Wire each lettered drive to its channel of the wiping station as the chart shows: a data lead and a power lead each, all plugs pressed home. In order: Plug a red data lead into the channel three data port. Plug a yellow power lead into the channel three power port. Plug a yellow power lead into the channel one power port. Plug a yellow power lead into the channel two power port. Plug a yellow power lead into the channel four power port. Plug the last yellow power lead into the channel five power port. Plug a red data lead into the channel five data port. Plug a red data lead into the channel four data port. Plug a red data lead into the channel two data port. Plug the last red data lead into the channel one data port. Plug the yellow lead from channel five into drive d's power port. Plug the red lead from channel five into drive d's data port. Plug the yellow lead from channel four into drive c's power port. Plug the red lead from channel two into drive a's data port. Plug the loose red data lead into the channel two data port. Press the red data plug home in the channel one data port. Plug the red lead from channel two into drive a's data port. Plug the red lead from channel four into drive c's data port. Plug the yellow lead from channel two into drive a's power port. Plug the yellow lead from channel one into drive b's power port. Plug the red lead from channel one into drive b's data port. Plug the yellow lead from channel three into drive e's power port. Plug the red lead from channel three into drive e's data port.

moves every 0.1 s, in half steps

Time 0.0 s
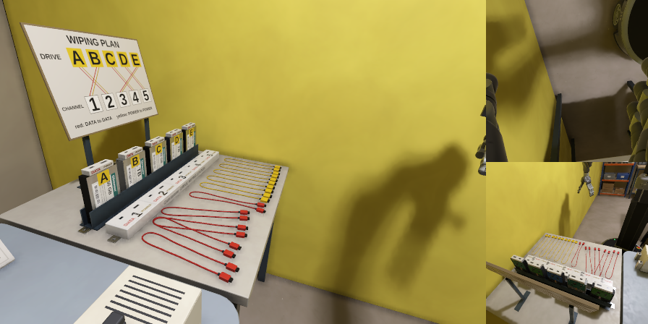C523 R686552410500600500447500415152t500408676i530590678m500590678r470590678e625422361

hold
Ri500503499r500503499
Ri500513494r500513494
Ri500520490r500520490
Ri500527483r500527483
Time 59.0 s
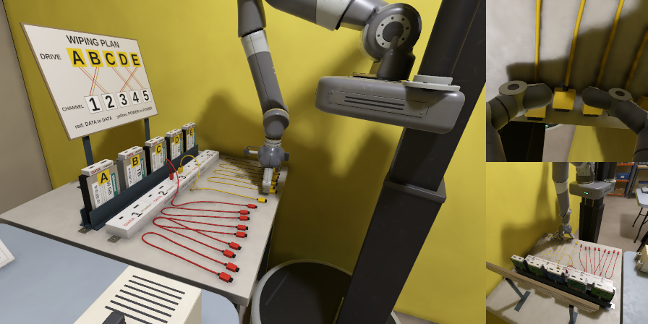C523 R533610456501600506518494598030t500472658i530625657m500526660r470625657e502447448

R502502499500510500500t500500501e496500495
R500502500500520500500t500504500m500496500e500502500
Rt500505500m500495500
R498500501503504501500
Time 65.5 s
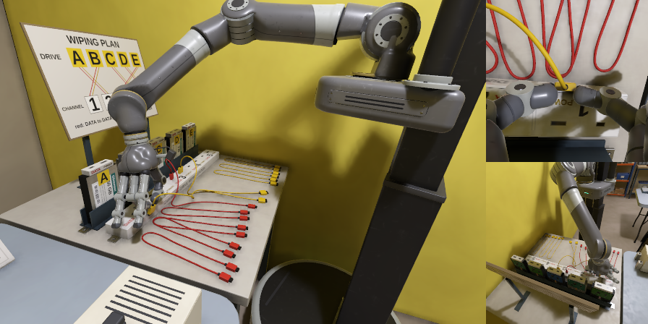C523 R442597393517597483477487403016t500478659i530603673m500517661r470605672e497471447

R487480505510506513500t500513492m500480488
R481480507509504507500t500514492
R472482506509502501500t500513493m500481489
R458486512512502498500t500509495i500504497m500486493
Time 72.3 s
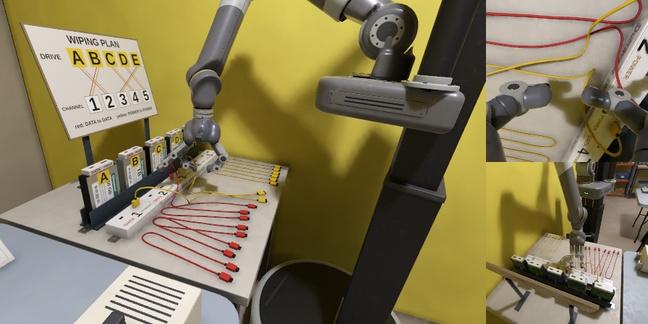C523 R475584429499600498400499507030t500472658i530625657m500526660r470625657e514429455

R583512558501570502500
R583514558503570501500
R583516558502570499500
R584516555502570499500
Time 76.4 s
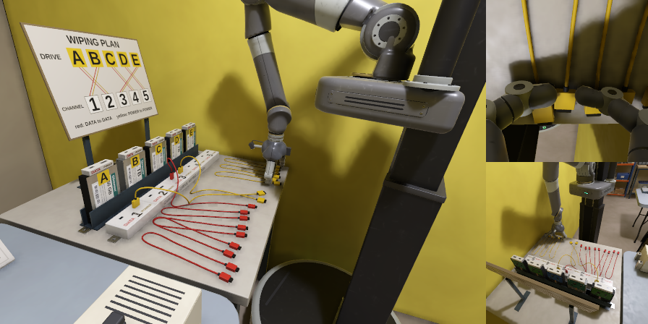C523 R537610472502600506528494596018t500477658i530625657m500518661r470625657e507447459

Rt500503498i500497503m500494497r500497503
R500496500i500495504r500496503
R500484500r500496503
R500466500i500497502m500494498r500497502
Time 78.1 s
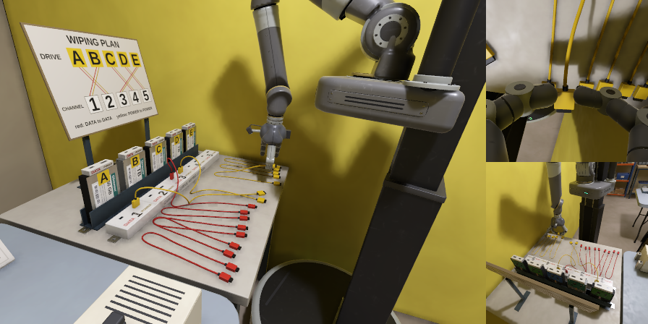C523 R532592470500600507505493600016t500478659i530604672m500517661r470604672e513427451

R457458478501432502500i500497502m500483490r500496502
R455458479503430501500t500512493i500496502m500482490r500496502
R455458479503430501500
R454462475500432500500t500513493i500496502m500481489r500496502
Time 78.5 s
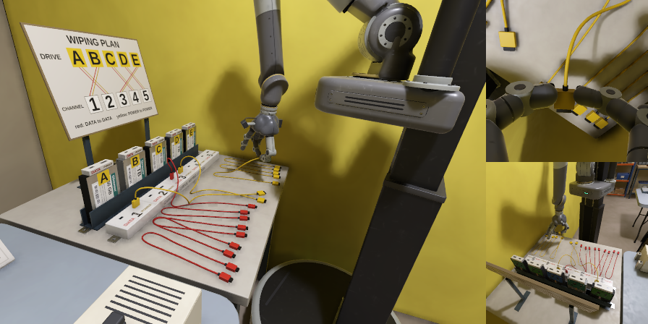C523 R524584466495600507459492591016t500478659i530600674m500517661r470601674e515418438

R450466477500432500500e525464477
R442472473499430503500i500497502m500480488r500496502e520472479
R436480467499430503500
R429490466499432503500
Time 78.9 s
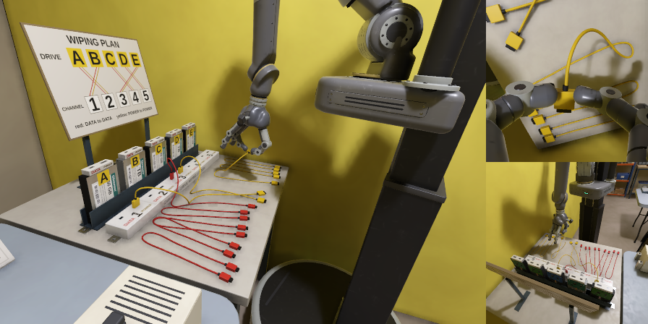C523 R509576458491600503414491550016t500478659i530597676m500517661r470596676e520411434

R422500464499432503500t500513492i500498501r500498501e489506483
R414506461499430503500e470520451
R410512456498430501500
R407514455498430501500
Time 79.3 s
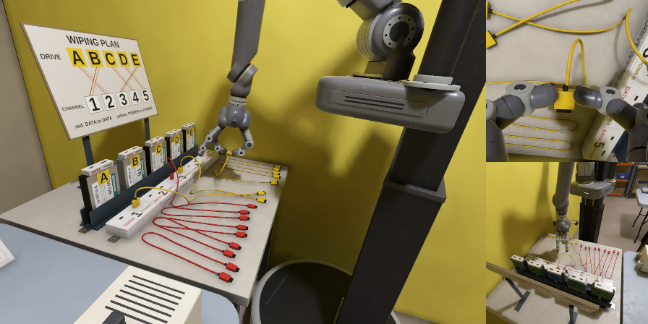C523 R491577449490599496401490498016t500478659i530595676m500517661r470595676e515415426

R408514456499432503500
R407516455497432503500
R405516455496430501500
R405514455498430501500
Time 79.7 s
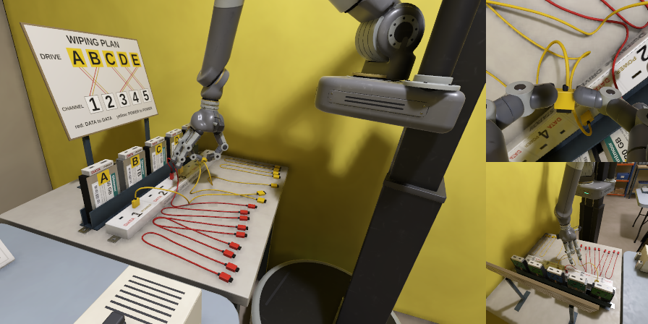C523 R472580441492599490412489453016t500478659i530595677m500517661r470595676e507424416

R406514457499432503500
R405514455497430503500
R405516455496430501500
R422518455494436496500
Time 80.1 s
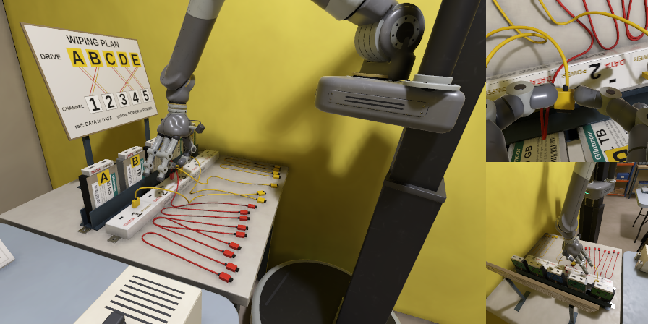C523 R451584430499599486450487414016t500478659i530595677m500517661r470595676e501437411

R453520456491446488500
R495526459489460478500
R541532462484476465500e478568519
R563540465484484459500e480572527
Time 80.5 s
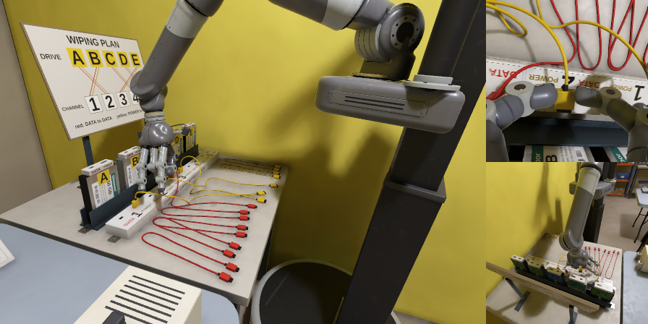C523 R446589421519596481484484403016t500478659i530595677m500517661r470595677e495452412

R561546474488488464500e483576517
R538546481491492476500
R510542492
R491526504501502502500
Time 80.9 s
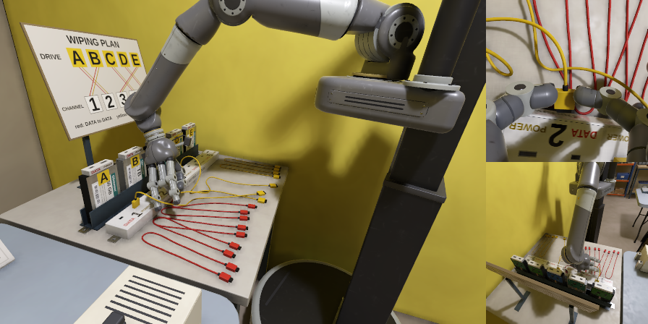C523 R456598415542587476488479403016t500478659i530595677m500517661r470595677e492467414

R483504507506508510500
R480488504509510518500
R480482504511512523500
R483482505512514525500
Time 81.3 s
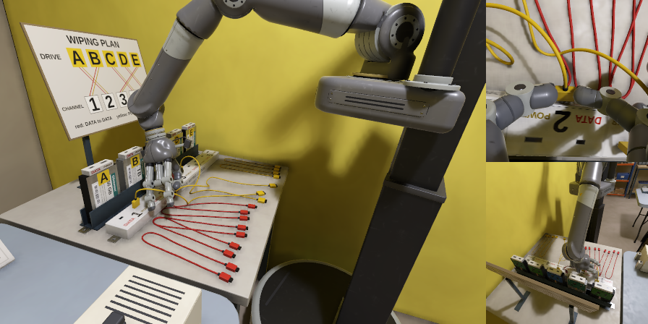C523 R452599416530593479483483403016t500478659i530595677m500517661r470595677e493460411

R483484507514514525500
R485484506513512523500
R488482502511508517500
R488478507508506510500
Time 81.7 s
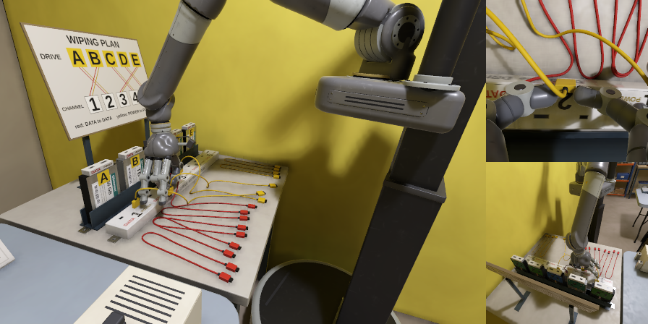C523 R449595418513598486476489404016t500478659i530595677m500517660r470595677e496450405

R480474510504504505500
R468476517505504502500
R459480527506504500500
R463490532510504498500
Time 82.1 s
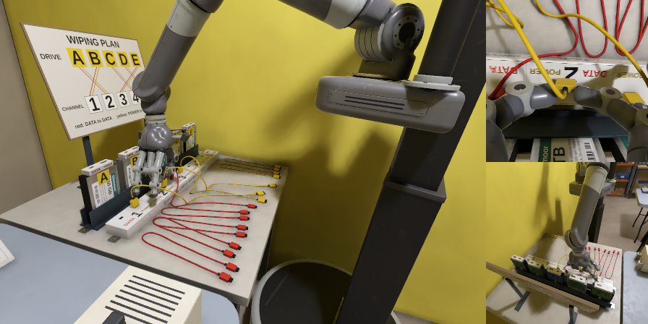C523 R443591421510599489474492404016t500478659i530595677m500517660r470594677e497449404

R477504535512504498500
R492510524510500498500
R500506511506500500500
hold
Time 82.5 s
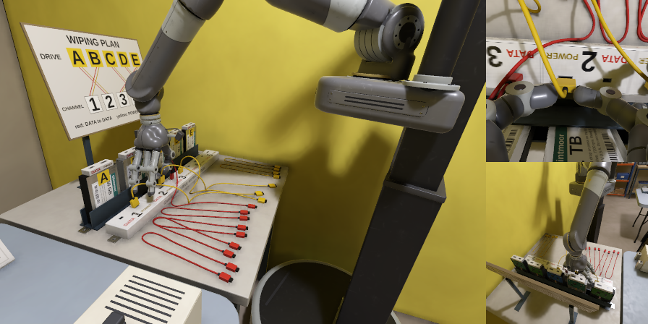C523 R439591427512599496472500404016t500478659i530595677m500517660r470594677e496453403

hold
hold
hold
R502508499508498505500e503496486
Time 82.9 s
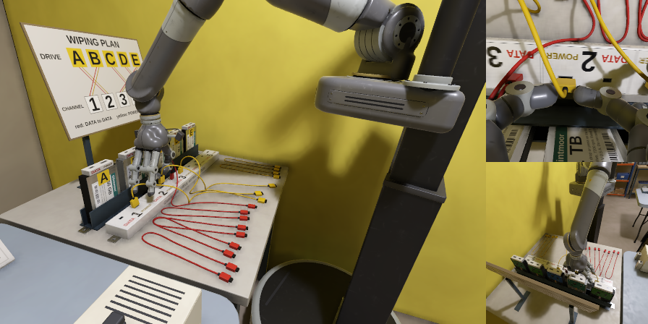C523 R439591427512599497472500404016t500478659i530595677m500517660r470594677e496453402

R503512497514498509500
R502510495509498507500
R498508501
hold
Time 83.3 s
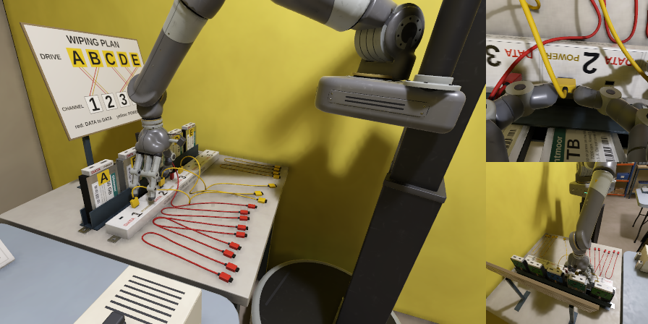C523 R439594427507600503473505404016t500478659i530595677m500517660r470594677e497453398

hold
hold
R501500497
R499502498
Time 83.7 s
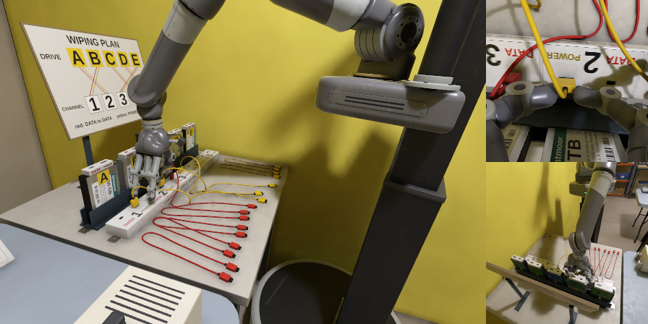C523 R439594427507600503473505404016t500478659i530595677m500517660r470594677e497453398

R497504499
R498504501
R499506503
R499508503
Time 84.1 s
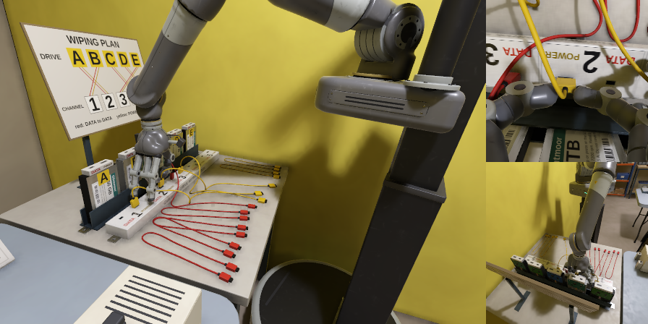C523 R439595427507600503473505404016t500478659i530595677m500517660r470594677e496454398

R500510500
R502512499
R504514499
R503516497
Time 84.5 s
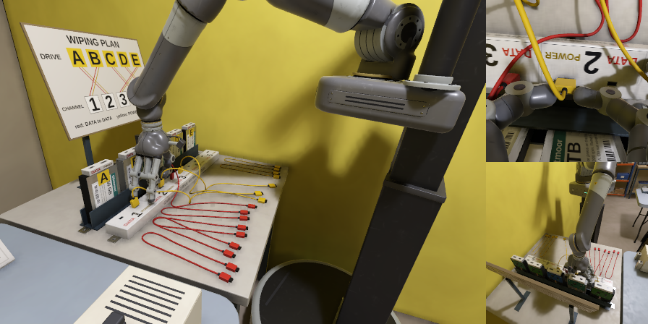C523 R439596427507600503473505404016t500477659i530595677m500517660r470594677e496455398

R503520497
R503522497
hold
hold
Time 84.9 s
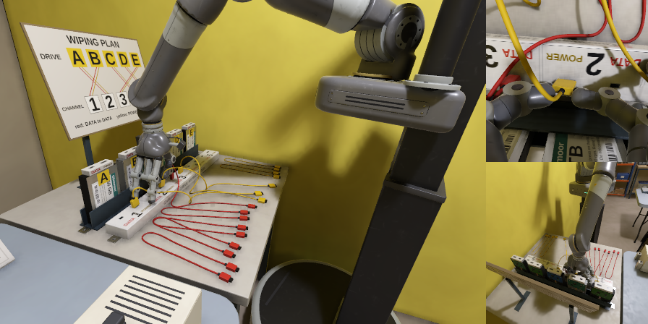C523 R439597427507600504473505404016t500475659i530595677m500515657r470594677e496456398

hold
Rt500516492m500483493
Rt500519491i500500499m500480491r500501499
R502510493t500522488m500475487
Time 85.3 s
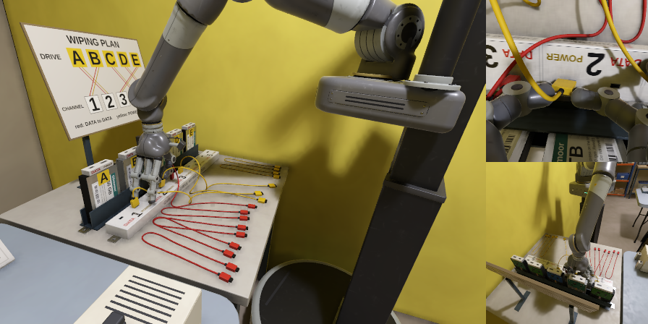C523 R439597427507600504473506404016t500475659i530595677m500514657r470594677e496456398

R502506493t500523487m500474486
R500504489
R499504487t500524486m500475485
R499508487t500525485i500500501m500474484
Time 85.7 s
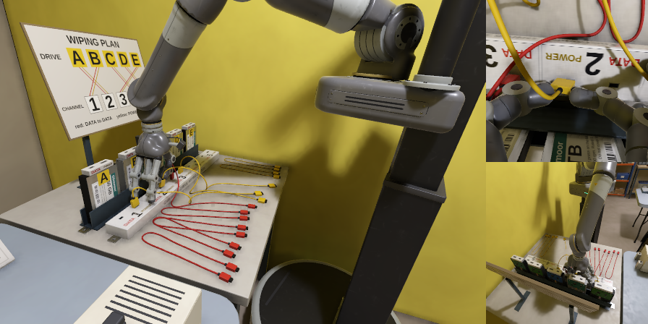C523 R439596427507600504473506404015t500474661i530595676m500512658r470595676e496455398

R499512486
R499518487
R501522487
R501524487
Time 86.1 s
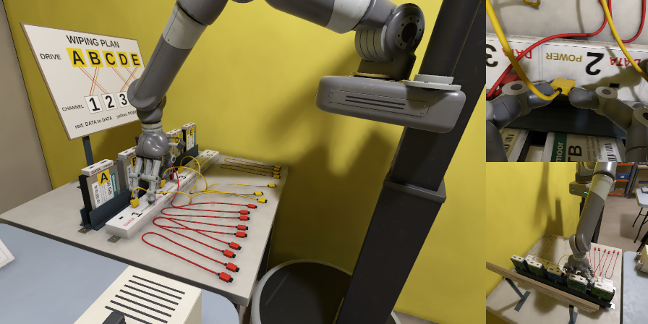C523 R439597427507600505473506404015t500474661i530595676m500512657r470595676e496456397

R501524487
hold
hold
R501522487
R501516485
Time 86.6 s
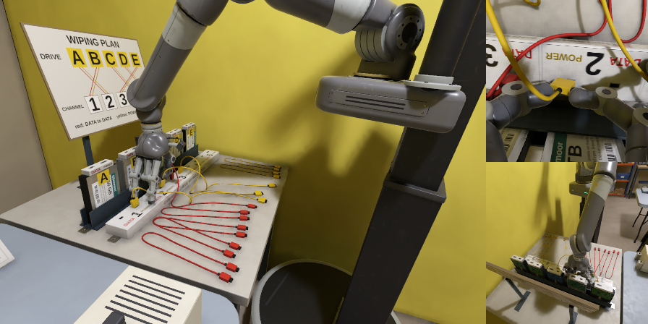C523 R439597427507600505473507404015t500474661i530595677m500512657r470595676e496456397

R501510485
R498504484
R497502482
R496504478498500501500
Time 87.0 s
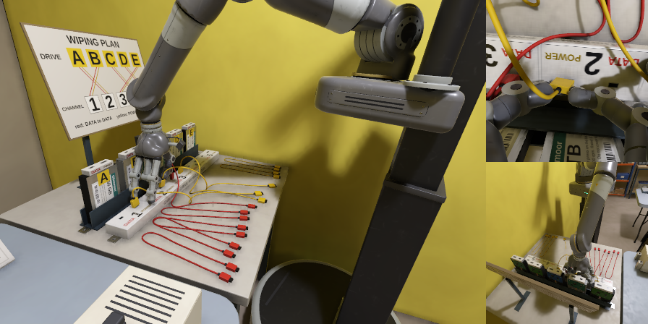C523 R439596427507600505473506404014t500473661i530595677m500511658r470595676e496456397

R498510477
R498518479t500527483m500474482r500499500
R499524481
R501528480
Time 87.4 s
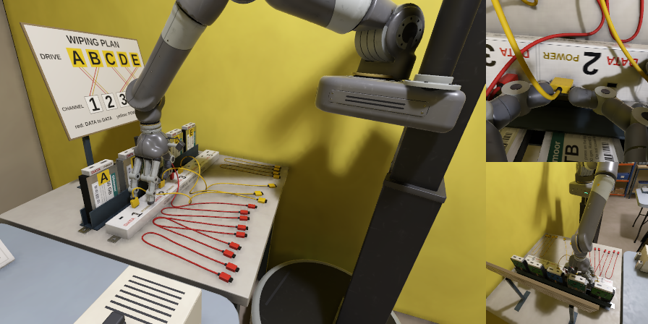C523 R438597426507600506473507404015t500474660i530595677m500512660r470594676e496456396

R502530482
hold
hold
R502522484
R501514485
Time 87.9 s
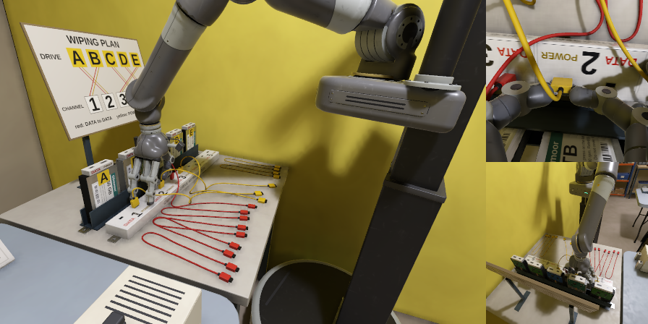C523 R438597426507600506473507404015t500474660i530595677m500513660r470594676e496457396

R499506486
R499500486t500524487i500500499r500501500
R497500486t500521489i500508496m500480486r500508497
R497500486t500512494i500520488m500495494r500519490
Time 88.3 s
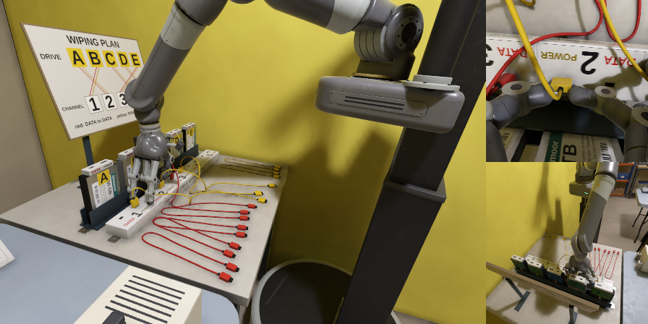C523 R438596426507600505473507404015t500474660i530596676m500512661r470597675e496456396

Rt500505497i500527482m500506499r500522487
Rt500504497i500522485m500508499r500519487
Rt500504498r500513489
hold
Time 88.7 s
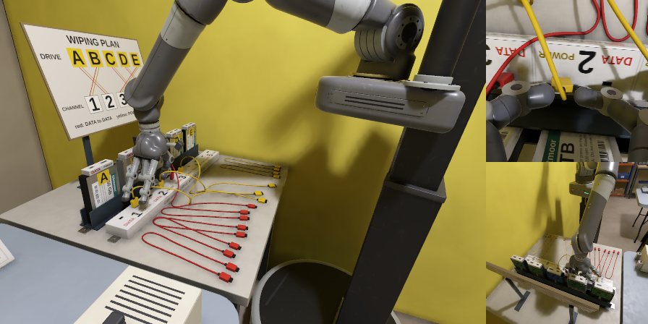C523 R438596425507600505473506404021t500475659i530624658m500519660r470620660e497456396

Rt500506498
hold
Rt500507497r500501500
hold
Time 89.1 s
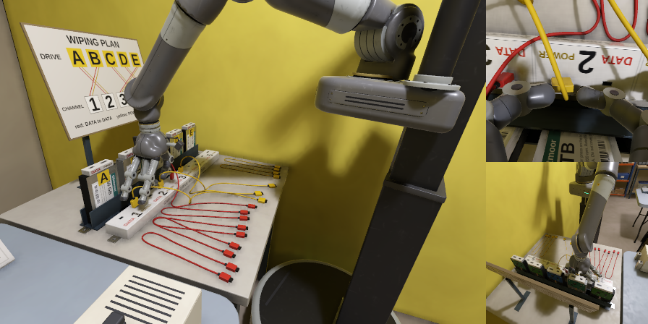C523 R438596425507600505473506404022t500475658i530625657m500520660r470625656e497456396

Rt500507497
hold
Rt500506498
hold
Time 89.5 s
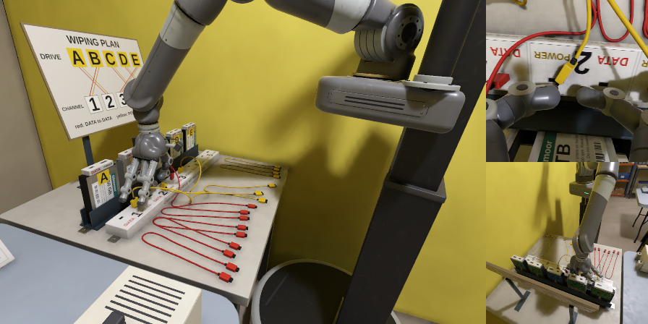C523 R438596424507600504473506404016t500481656i530625657m500520660r470625657e497456395

Rt500501500
Rt500500501
Rt500498501
hold
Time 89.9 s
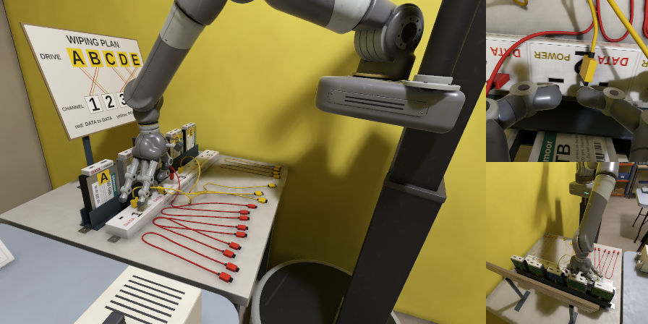C523 R438596424507600504473506404015t500482656i530625657m500520660r470625657e497456396

R500498500t500491501m500505500
R500490500t500490501
R503484497498498501500t500490501
R507482491495496504500t500496500
